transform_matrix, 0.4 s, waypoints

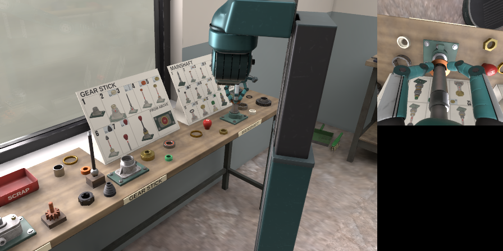R 107 -614 110, 0 0 -100, 80 61 0, 33, tips 0 -24 150, 22 13 151, -22 13 151. Base. Camera -14 905 739, 20 -86 -46, -97 -24 2
matrix: -0.606 0.796 -0.005 0.107 0.796 0.606 0.000 -0.614 0.003 -0.004 -1.000 0.110; gripper: 0.033; thumb: 0.000 -0.024 0.150; index: 0.022 0.013 0.151; middle: -0.022 0.013 0.151
base: 0.000 0.000 0.000

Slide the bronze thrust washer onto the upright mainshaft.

matrix: -0.606 0.796 -0.003 0.107 0.796 0.606 0.003 -0.614 0.005 -0.001 -1.000 0.107; gripper: 0.032; thumb: 0.000 -0.029 0.151; index: 0.023 0.013 0.150; middle: -0.023 0.013 0.150
